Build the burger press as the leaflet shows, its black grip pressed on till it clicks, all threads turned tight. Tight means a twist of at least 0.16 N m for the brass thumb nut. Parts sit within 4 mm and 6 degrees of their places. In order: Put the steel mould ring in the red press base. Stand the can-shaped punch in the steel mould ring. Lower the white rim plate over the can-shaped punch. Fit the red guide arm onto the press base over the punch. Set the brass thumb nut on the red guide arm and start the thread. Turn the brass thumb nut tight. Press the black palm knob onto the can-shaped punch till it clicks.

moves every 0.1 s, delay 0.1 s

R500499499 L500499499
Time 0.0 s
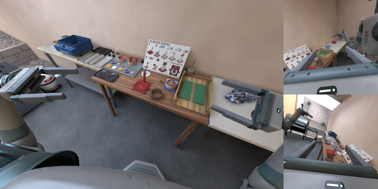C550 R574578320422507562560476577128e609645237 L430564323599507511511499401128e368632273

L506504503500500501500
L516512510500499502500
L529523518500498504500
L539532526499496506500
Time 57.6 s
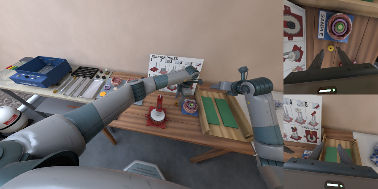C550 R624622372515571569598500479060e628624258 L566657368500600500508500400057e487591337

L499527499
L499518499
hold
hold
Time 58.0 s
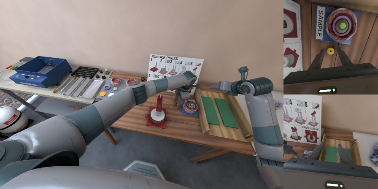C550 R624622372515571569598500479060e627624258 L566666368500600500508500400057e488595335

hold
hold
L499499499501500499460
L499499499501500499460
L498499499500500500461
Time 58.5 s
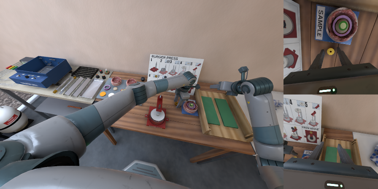C550 R624622372515571569598500479060e627624258 L567667368500600500508500400030e487595335

L498499499500500500500
L497492499
L495481498500499500500e497498503
L488465495500495500500
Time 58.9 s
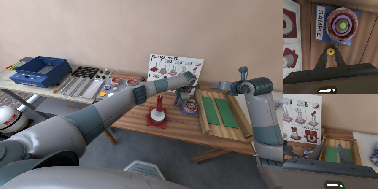C550 R624622372515571569598500479060e627624258 L566666368500600500508500400030e487595335

L478451491500490500500
L468441488500485500500e464489522
L462436485500481500500e458477528
L459435484499478500500e456462532
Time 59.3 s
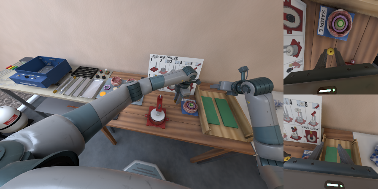C550 R624622372515571569598500479060e627624258 L560651366501600501519501402030e476592342

L458435483499476500500e455450533
L456437482498476500500e455443531
L454439481498476500500e453438527
L451443480498477501500e450432523
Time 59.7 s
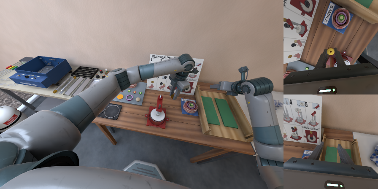C550 R624622372515571569598500479060e628624258 L547631361501600502543501410030e461576352

L447449478498478501500e449440517
L446461478498482501500e451458511
L449476479498486500500e455480506
L460489484e465492503
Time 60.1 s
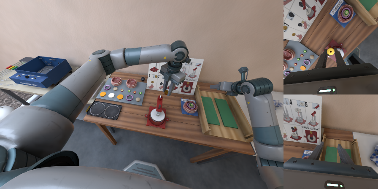C550 R624622372515571569598500479060e628624257 L531616355501600501563500422030e445561357

L476495490e481499501
L489498495499498501500e494500500
hold
hold
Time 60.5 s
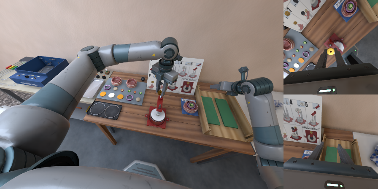C550 R625622372515571569598500479060e628624257 L524614352501600500567499425030e440561357

hold
hold
hold
hold
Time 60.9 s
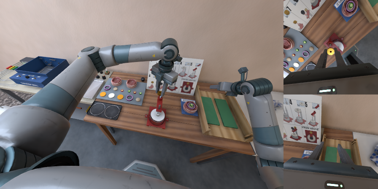C550 R624623372515571569598500479060e628624257 L523615352500600500567500426030e440561357

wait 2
L500500500
L501502501
L502504502
L503505503
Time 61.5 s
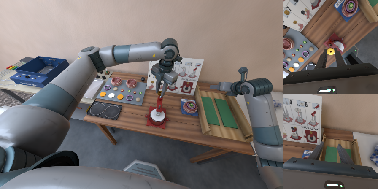C550 R624623372515571569598500479060e628624257 L524615352500600500567500426030e440561357

L503504503
L503504503
L502504503
L502505502
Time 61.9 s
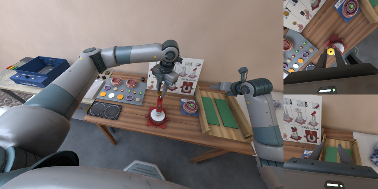C550 R624623372515571569598500479060e628624257 L525617354500600500567500426030e441562357

L501505502
L501506501
L500506501
L500506500
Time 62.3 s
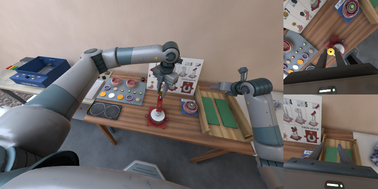C550 R624623372515571569598500479060e628624257 L526619354500600500567500426030e442563357

L500506500
L499507499
L499507499
L499507499
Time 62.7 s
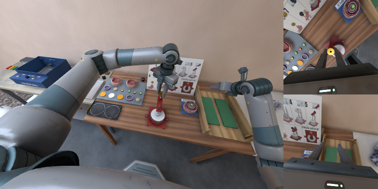C550 R624623372515571569598500479060e628624257 L526622355500600500567500426030e442565357

L499506499
L499505499
hold
hold
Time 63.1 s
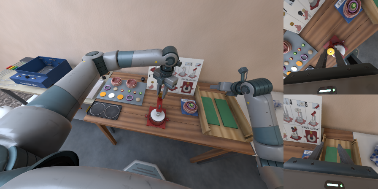C550 R624623372515571569598500479060e628624257 L527624355500600500567500426030e442566357

L498500499500504500505
L498500499500521500500
L498500499501541500500
L498500499501557500500
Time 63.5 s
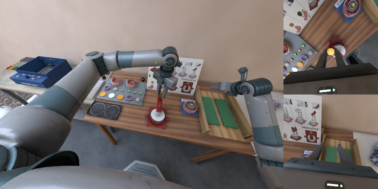C550 R624623372515571569598500479060e628624257 L527624355500600500563500422030e442566357

L498500499500565500500
L499500499500567500500
L499500499500568500500
L499500499500568500500
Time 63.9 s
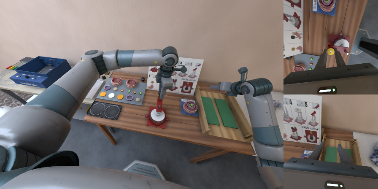C550 R624623372515571569598500479060e628624257 L527624355500600500492500400030e441564357

L499500498500568500500
L499500498501568500500
L498500498501568500500
L498500498500568500500
